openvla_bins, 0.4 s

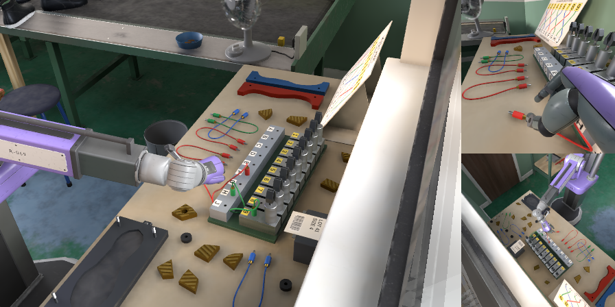R -78 55 1405, -23 29 93, 86 -39 34, 9, tips 15 28 122, 15 67 123, 6 36 87, -8 31 78, -18 32 70. Base. Camera 962, -4 -79 -61

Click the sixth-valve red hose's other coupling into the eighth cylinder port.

128 132 129 142 129 153 24 128 128 128 128 128 128 128 128 128 128 128 128 128 128 128 128 128 128
